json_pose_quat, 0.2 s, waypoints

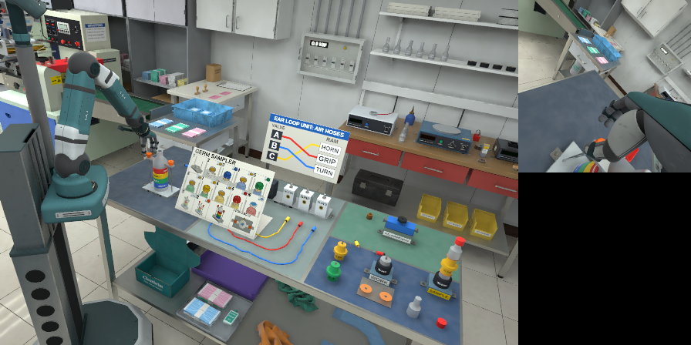R 321 396 1034, 0 0 -100, 58 82 0, 43, tips 21 17 125, 24 74 125, 6 75 125. Base. Camera 334 -1233 1786, 29 83 -47, 95 -29 9
{"arm": {"position": [0.321, 0.396, 1.034], "rotation": [0.000, 0.302, 0.953, -0.003], "gripper": 0.043, "thumb": [0.021, 0.017, 0.125], "index": [0.024, 0.074, 0.125], "middle": [0.006, 0.075, 0.125]}, "base": [0.000, 0.000, 0.000]}

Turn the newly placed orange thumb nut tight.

{"arm": {"position": [0.327, 0.403, 1.035], "rotation": [0.004, 0.301, 0.954, -0.001], "gripper": 0.030, "thumb": [0.016, 0.030, 0.123], "index": [0.024, 0.075, 0.126]}}
